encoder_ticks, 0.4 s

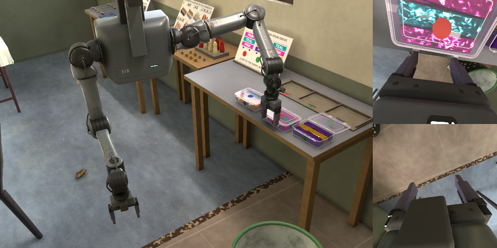R joints 8 -1 -6 79 8 -87 -2, 474 -210 662, 0 0 -100, 0 -100 0, 94. L joints 24 102 -58 109 -55 0 25, 271 573 849, 0 0 -100, 97 25 0, 77. Torso joints 408. Base. Camera 1672 -225 1857, -81 22 -54, 30 95 -6
2136,2035,1983,2951,2134,1057,2028,94,2320,3208,1389,3284,1423,2050,2333,77,408,0,0,2048

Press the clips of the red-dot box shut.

2136,2035,1983,2951,2133,1057,2028,94,2314,3201,1381,3272,1435,2047,2325,77,408,0,0,2048
